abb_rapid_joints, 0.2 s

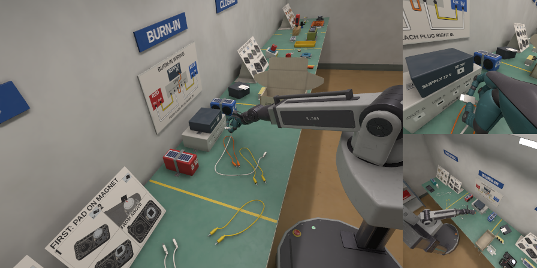R joints 36 70 19 3 -19 48, 587 -342 78, 58 17 -80, 29 -96 0, 0, tips 16 35 105, 24 59 104, 7 33 70, -8 29 64, -17 31 56. Torso joints 702. Base. Camera 373 633 785, 29 -76 -58, -96 -25 -15
MoveAbsJ [35.8,69.7,18.6,2.5,-19.4,48.2], vmax, fine, tool0;
g_MoveTo 0.0;
Set_thumb [15.7,34.9,105.4];
Set_index [23.6,58.8,104.5];
Set_middle [6.9,32.6,69.7];
Set_ring [-7.9,28.7,63.5];
Set_little [-17.3,31.0,56.2];
Set_torso [701.8];
Set_base [0.0,0.0,0.0];

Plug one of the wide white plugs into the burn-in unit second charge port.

MoveAbsJ [35.3,70.6,20.6,-12.1,-24.0,64.6], vmax, fine, tool0;
g_MoveTo 0.3;
Set_thumb [18.6,47.2,97.4];
Set_index [21.2,46.1,96.8];
Set_middle [6.9,32.1,68.9];
Set_ring [-8.3,28.7,62.5];
Set_little [-16.2,31.2,56.3];
